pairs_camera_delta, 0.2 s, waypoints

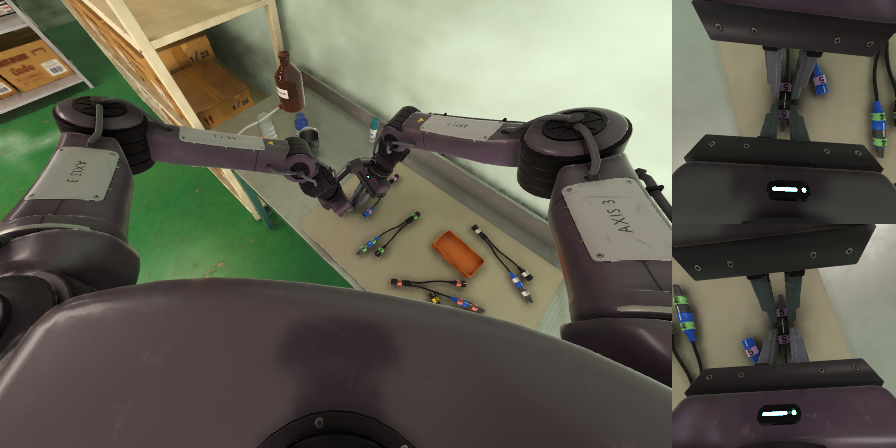R 68 -75 723, -40 59 70, -47 -79 40, 16. L 36 -60 715, 40 21 89, 47 79 -40, 15. Base. Camera 629, 0 -45 -89

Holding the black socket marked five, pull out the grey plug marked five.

R: position x=+3 y=-1 z=+1 grip=-16 | L: position x=-9 y=+5 z=-2 grip=-15 | base forward=+0 left=+0 turn_left=+0.0
